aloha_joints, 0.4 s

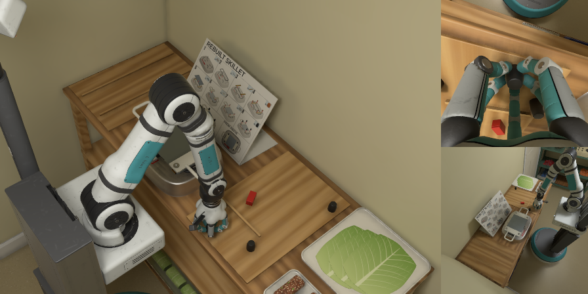R joints 10 29 140 0 11 -62, 376 -55 29, -1 0 -100, 62 78 0, 23, tips 0 -20 146, 19 -6 146, 12 16 146, -11 16 146, -19 -6 146. Torso joints 774. Base. Camera -269 -794 1556, 44 49 -75, 77 -64 4
[0.175, 0.507, 2.442, 0.001, 0.197, -1.075, 0.15, 0.000, -0.020, 0.146, 0.019, -0.006, 0.146, 0.012, 0.016, 0.146, -0.011, 0.016, 0.146, -0.019, -0.006, 0.146, 0.774, 0.000, 0.000, 0.000]

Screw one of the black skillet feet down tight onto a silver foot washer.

[0.167, 0.437, 2.460, -0.004, 0.250, -1.117, 0.05, 0.000, -0.004, 0.138, -0.002, 0.001, 0.133, -0.003, -0.003, 0.132, 0.002, -0.003, 0.133, 0.003, 0.001, 0.133, 0.774, 0.000, 0.000, 0.000]
